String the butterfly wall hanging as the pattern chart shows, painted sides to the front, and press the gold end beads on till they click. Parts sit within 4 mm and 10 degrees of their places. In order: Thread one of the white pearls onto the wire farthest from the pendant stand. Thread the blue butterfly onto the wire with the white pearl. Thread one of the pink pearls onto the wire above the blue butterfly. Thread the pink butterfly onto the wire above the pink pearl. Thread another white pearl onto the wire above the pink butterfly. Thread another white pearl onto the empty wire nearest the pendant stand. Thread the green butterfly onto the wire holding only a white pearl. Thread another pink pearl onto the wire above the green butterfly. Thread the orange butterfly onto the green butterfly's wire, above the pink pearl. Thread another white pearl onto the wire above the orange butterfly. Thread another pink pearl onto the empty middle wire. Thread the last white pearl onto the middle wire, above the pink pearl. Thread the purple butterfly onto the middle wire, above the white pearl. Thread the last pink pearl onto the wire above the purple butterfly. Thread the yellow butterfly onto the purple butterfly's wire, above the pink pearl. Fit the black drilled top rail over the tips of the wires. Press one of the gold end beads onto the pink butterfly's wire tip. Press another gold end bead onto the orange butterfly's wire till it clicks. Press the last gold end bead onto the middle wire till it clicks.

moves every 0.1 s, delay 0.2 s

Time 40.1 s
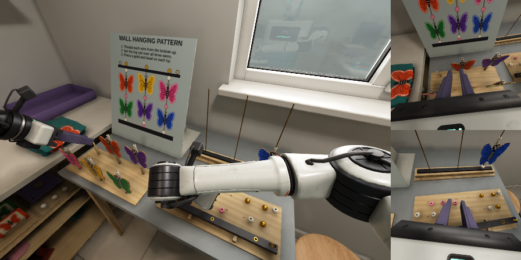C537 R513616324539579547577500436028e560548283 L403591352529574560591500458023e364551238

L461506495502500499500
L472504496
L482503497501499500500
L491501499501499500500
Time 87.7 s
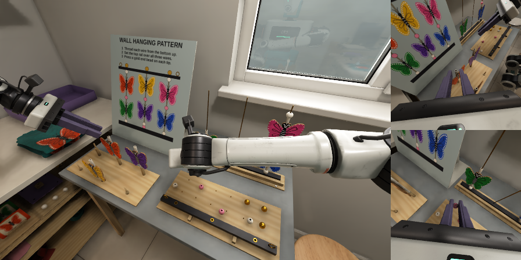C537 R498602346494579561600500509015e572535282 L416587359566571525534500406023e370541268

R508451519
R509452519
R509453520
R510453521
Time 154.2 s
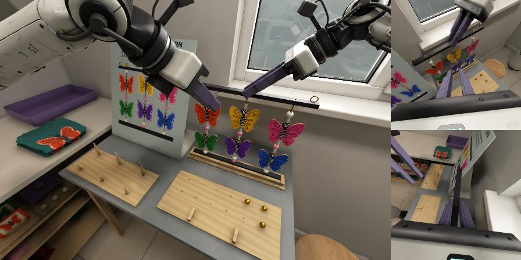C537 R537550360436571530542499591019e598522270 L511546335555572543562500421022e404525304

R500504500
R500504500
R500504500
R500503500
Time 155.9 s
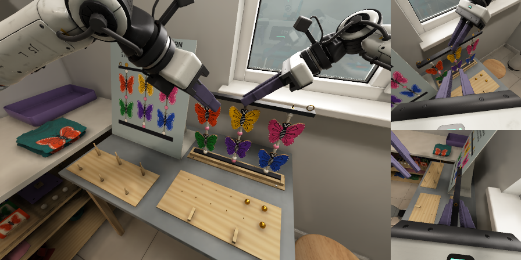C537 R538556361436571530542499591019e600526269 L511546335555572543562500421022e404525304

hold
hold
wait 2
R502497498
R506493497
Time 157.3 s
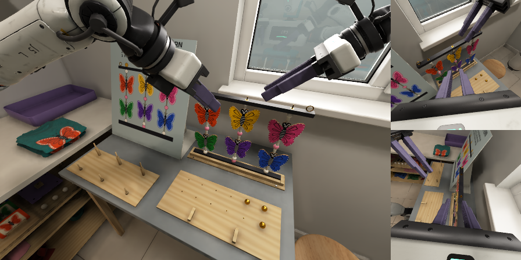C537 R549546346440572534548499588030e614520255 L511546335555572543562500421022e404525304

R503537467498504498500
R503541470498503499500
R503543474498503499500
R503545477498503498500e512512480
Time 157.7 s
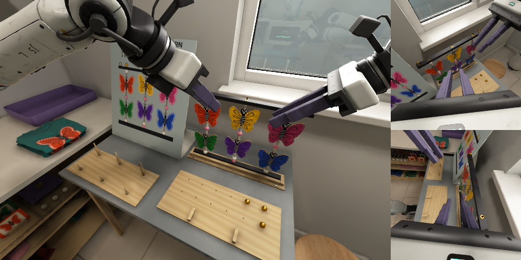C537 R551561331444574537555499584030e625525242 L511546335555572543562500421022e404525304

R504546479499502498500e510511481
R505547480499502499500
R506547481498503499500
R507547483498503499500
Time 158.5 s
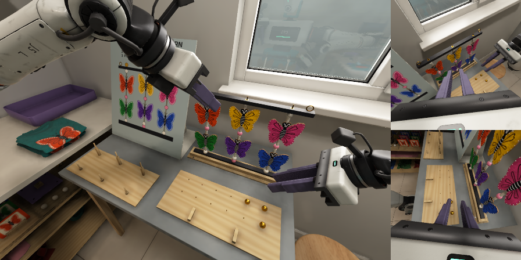C537 R556603314451578539562500579030e632539227 L511546335555572543562500421022e404525304

R507529493e501506496
R505518496500501499500e500503499
R502509498
hold
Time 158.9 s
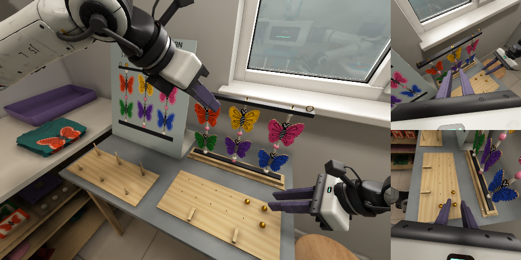C537 R559616311452579539563500577030e632542225 L511546335555572543562500421022e404525304

hold
hold
R499504502
R497509503
R494516504
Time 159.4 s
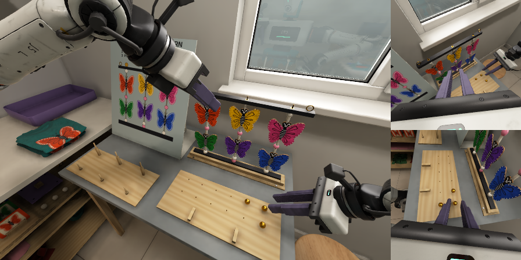C537 R559617311453579539563500577030e632542226 L511546335555572543562500421022e404525304

R492520505
R493519506
R494515505
R496509503
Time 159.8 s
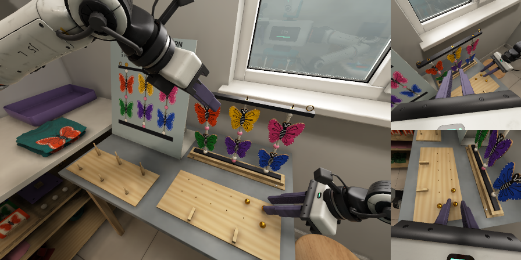C537 R556624313453579539563500577030e630545231 L511546335555572543562500421022e404525304

R498505502
R499502501
hold
hold
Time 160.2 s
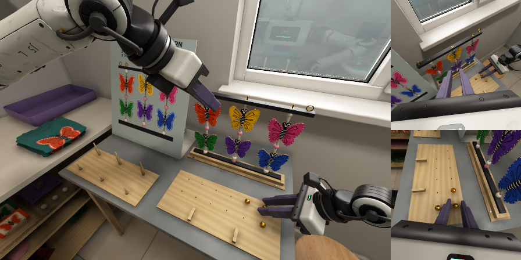C537 R555628314453579539563500577030e630547233 L511546335555572543562500421022e404525304

R500500500500500500470
hold
hold
hold
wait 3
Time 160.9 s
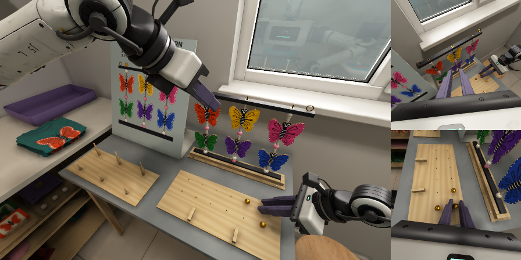C537 R555628314453579539563500577016e630547233 L511546335555572543562500421022e404525304

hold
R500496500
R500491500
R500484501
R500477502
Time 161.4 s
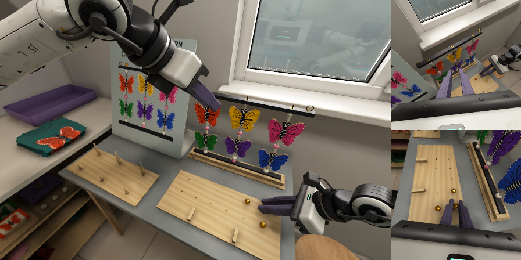C537 R555626314453579539563500577016e630546233 L511546335555572543562500421022e404525304

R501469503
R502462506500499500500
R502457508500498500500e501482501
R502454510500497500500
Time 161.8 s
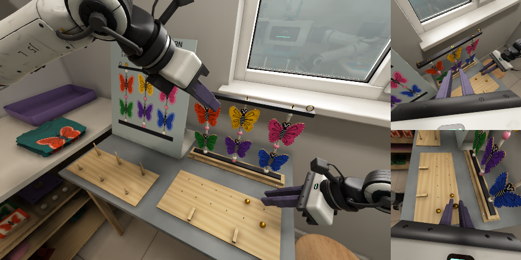C537 R555613316453579539563499578017e631541231 L511546335555572543562500421022e404525304

R502454511499497500500
R503454512499497501500
R503453512500497500500
R503453512501497500500
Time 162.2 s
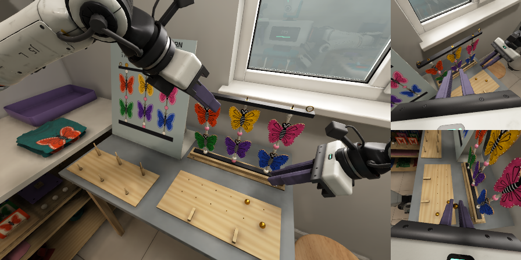C537 R556592321451579537560500580016e630535233 L511546335555572543562500421022e404525304

R504454513500497500500
R505455515500497500500e492482513
R505455516500496500500
R505455516500496500500
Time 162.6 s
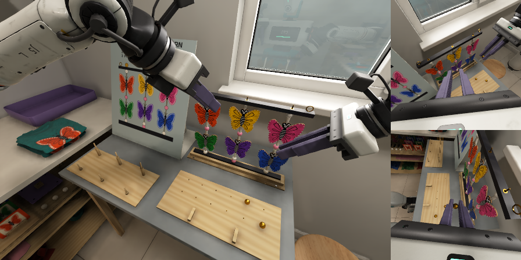C537 R558571327449579534556500583016e627528238 L511546335555572543562500421022e404525304

R507457519501495500500
R508461522501494500500
R509470525500494500500
R510480527500494499500
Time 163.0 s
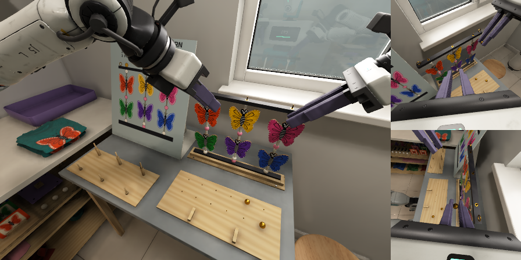C537 R561552335446578530548500587016e621521247 L511546335555572543562500422022e404525304

R510491525501496499500
R508500521501498500500
R506504514500499500500
R503505508
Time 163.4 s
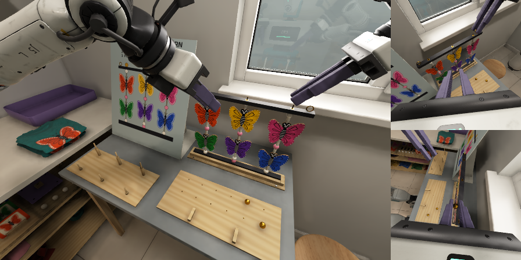C537 R565547345444579526542500591016e612519258 L511546335555572543562500422022e404525304

hold
R501501501
hold
hold
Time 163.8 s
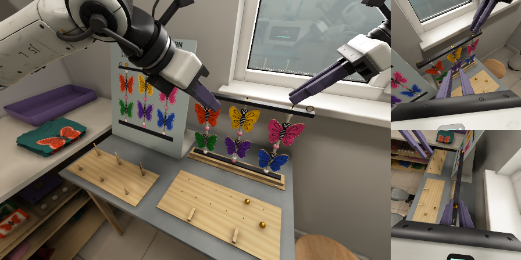C537 R566548348444579526542500591016e610519259 L511546335555572543562500421022e404525304

hold
R500501500
R500503500
R500504500
R500504500
R500504500
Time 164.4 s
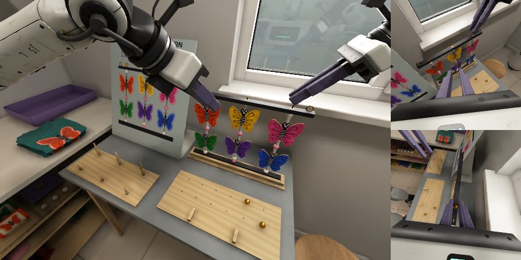C537 R566549348444579526542500591016e610520259 L511546335555572543562500421022e404525304

R500504500
R500503500
R500502500
hold
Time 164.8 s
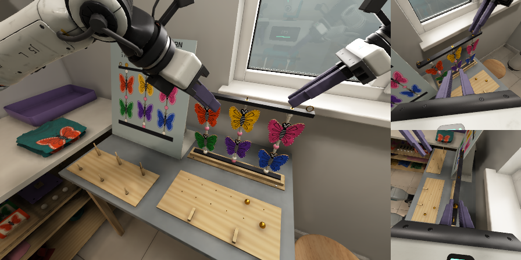C537 R566551348444579526542500591016e611521259 L511546335555572543562500421022e404525304

R500501500
hold
hold
hold
R500502500
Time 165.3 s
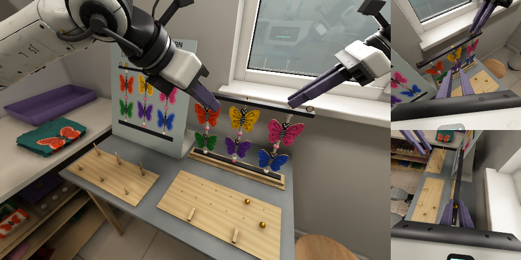C537 R566551348444579526542500591016e611521259 L511546335555572543562500421022e404525304

R500504500
R500505500
R500507500
R500509500
R500511500
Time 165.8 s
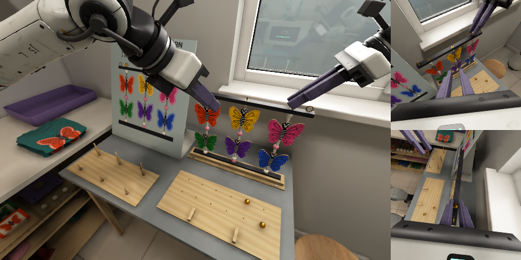C537 R566552348444578526542499591016e611521259 L511546335555572543562500421022e404525304

R500514500
R500516501
R500501501499500500500
R500501501499500499500
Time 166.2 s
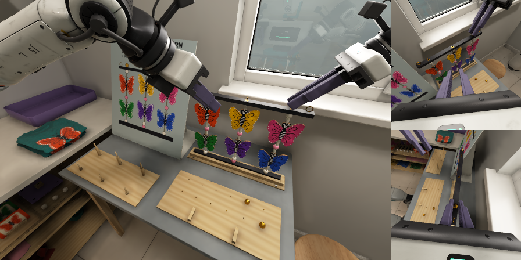C537 R566552348443578527542499591016e612522259 L511546336555572543562500421022e404525304

hold
hold
hold
hold
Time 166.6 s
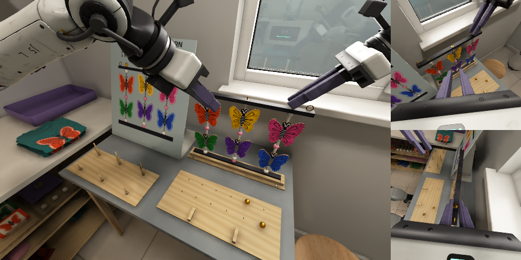C537 R566552348444578527542499591016e612522258 L511546335555572543562500421022e404525304

R500501500499500500510
R500501500499500500507
hold
hold
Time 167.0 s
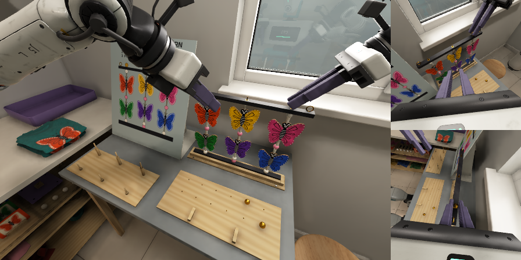C537 R566552348444578526542500591016e611521259 L511546335555572543562500421022e404525304

hold
hold
R501499500
R503496499
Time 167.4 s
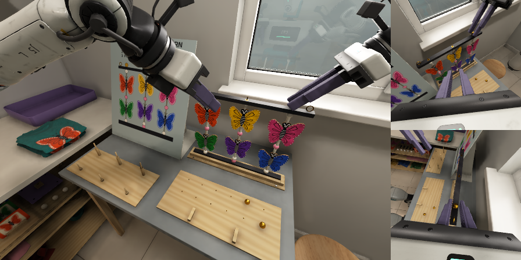C537 R566552348444579526542500591023e611522259 L511546335555572543562500421022e404525304

R506493496
R511488491
R513486486500501500500
R508489479501503501500
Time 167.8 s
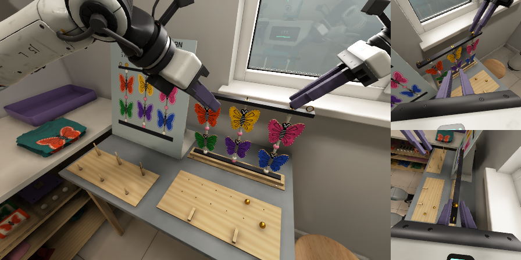C537 R568550346444579526542500591023e613520257 L511546335555572543562500421022e404525304

R502497472501505502507
R493510469501506503500
R485523470501506503500
R481535476501505503500
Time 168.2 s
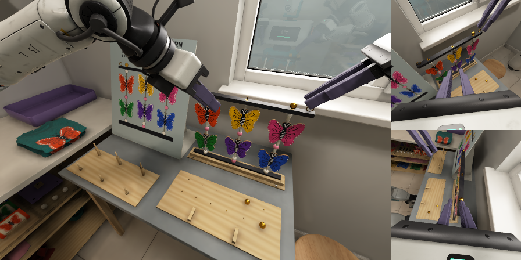C537 R571547336444577531547499588023e623523244 L511546335555572543562500421022e404525304

R480541481500505502500
R480544485500504502500e509513483
R481545488501503502500e507513486
R483547489501503502500e505516490
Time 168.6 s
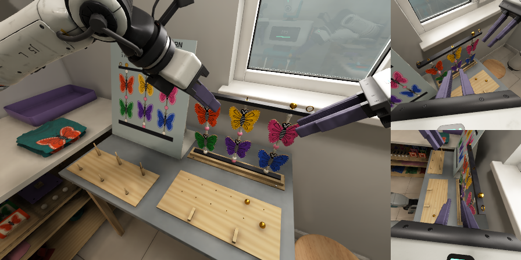C537 R562563326445575537555500584030e629530233 L511546335555572543562500421022e404525304

R484548490500503502500e503515494
R485548491500503502500
R486548492501503501500
R487549493501502501500
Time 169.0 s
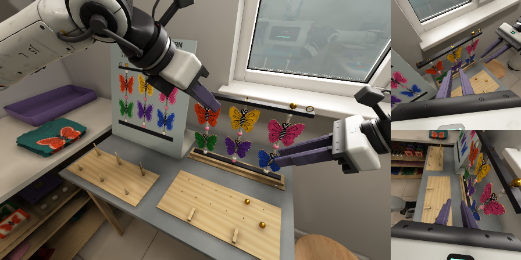C537 R554584321445573540559501581030e631537230 L511546335555572543562500421022e404525304

R488548493501502501500
R490545494500502501500
R492539495500502501500e497511506
R494528496
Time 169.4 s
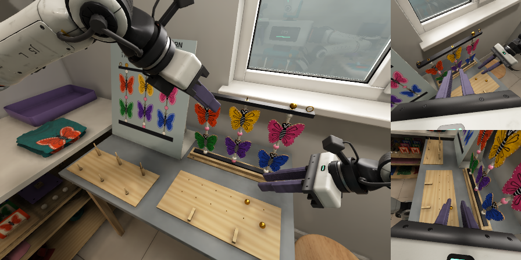C537 R549606318445572543562500579030e631544231 L511546335555572543562500421022e404525304

R497517498501501500500
R499508499
hold
R500500500
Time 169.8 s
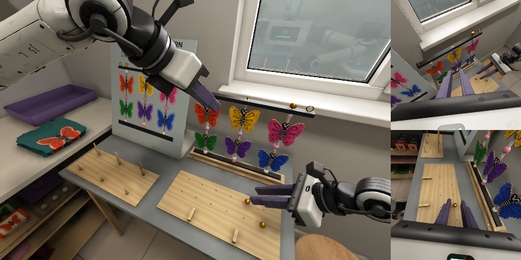C537 R546617317445571544563500577030e630547232 L511546335555572543562500421022e404525304

hold
R500501500
R498505501
R497510503
R495516505
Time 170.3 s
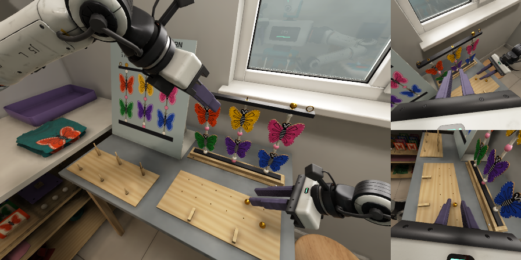C537 R546618317445571544563500577030e630547233 L511546335555572543562500421022e404525304

R493519506
R493518505
R495514505
R497509504
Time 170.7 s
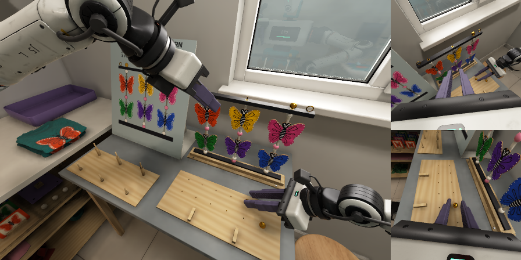C537 R543625319445571544563500578030e627551237 L511546335555572543562500421022e404525304

R498505502
hold
hold
R500500500500500500470
